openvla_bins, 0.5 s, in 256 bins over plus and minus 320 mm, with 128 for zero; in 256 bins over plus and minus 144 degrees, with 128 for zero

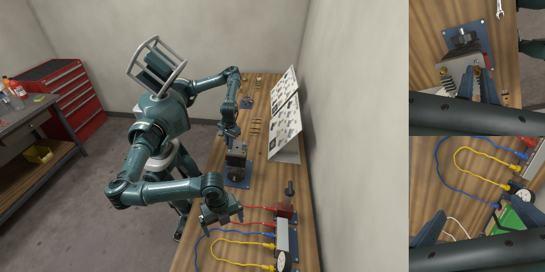R 66 300 706, 20 78 59, 93 -34 13, 110. L 128 40 1088, 9 76 64, -73 -39 56, 12. Base. Camera 992, -9 -77 -63

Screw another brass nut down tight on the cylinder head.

128 128 128 128 128 128 255 129 133 132 127 128 128 0 128 128 128
